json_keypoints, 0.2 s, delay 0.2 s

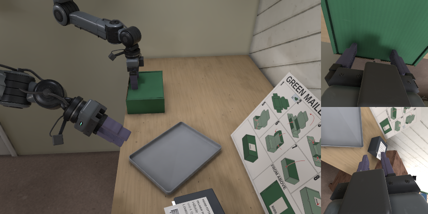R 366 -462 1018, 81 -21 -55, 46 -36 81, 34. L 368 31 904, 0 0 -100, 0 -100 0, 91. Base. Camera 461 -926 1455, 2 80 -59, 100 -4 -3
{"right": {"points": [269.3, -436.7, 1084.2, 353.8, -452.7, 996.2, 378.7, -471.8, 1040.2]}, "left": {"points": [367.7, 31.4, 1024.4, 367.5, -24.0, 904.4, 367.9, 86.8, 904.4]}, "base": [0.0, 0.0, 0.000]}

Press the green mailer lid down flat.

{"right": {"points": [293.3, -553.4, 1053.1, 396.3, -571.9, 989.5, 411.8, -579.1, 1035.4]}, "left": {"points": [367.7, 31.8, 1020.4, 366.9, -23.2, 900.2, 367.5, 87.7, 900.6]}}
